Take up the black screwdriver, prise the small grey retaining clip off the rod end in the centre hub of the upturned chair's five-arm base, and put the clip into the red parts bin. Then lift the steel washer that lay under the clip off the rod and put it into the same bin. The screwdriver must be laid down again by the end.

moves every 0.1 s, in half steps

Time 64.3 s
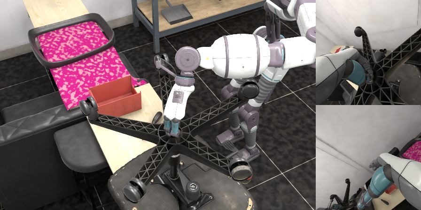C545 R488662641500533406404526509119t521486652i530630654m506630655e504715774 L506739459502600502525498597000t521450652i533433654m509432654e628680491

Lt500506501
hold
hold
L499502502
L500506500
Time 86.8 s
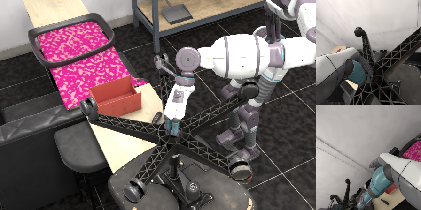C545 R488662641500533405404526509119t521486652i530630654m506630655e504715774 L506740459502600500526500597000t521453654i534434655m509436653e628681491

hold
hold
Lt502488496
Li499507498
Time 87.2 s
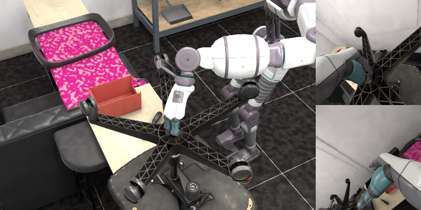C545 R488662641500533405404526509119t521486652i530630654m506630655e504715774 L506740459501600500526500597000t521449653i534435654m508437653e628681491

Lt502489496
hold
hold
L501504496
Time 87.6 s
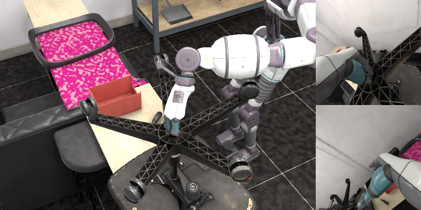C545 R488662641500533405404526509119t521486652i530630654m506630655e504715774 L506740459501600500526500597000t521449653i534437655m508437653e628681491

L501502498t502488496
L501500498i498505498
L500498497
Lt501494498i499503499m500501500
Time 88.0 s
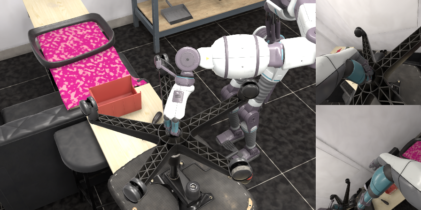C545 R488662641500533406404526509119t521486652i530630654m506630655e504715774 L506740459502600500526500597000t521448653i534437654m508437653e628681491

Li499502499
hold
L501502498t501495499
hold
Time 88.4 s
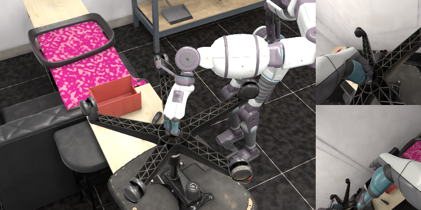C545 R488662641500533406404526509119t521486652i530630654m506630655e504715774 L506740459502600499526500597000t521449653i534436654m508437654e628681491

hold
Lt501496499i499502500m501500500
Lt501494498i499503499m500501499
Lm500502499
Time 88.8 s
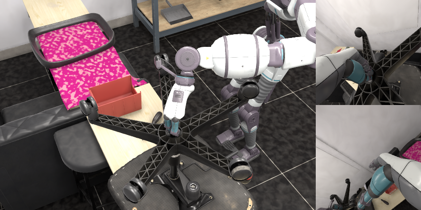C545 R488662641500533405404526509119t521486652i530630654m506630655e504715774 L506740459502600499526500597000t521449653i534436655m509436654e628681491

hold
hold
hold
hold
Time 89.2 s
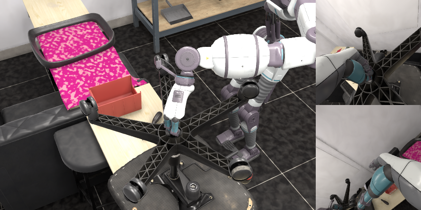C545 R488662641500533406404526509119t521486652i530630654m506630655e504715774 L506740459502600499526500597000t521449653i534436655m509436654e628681491

hold
hold
hold
hold
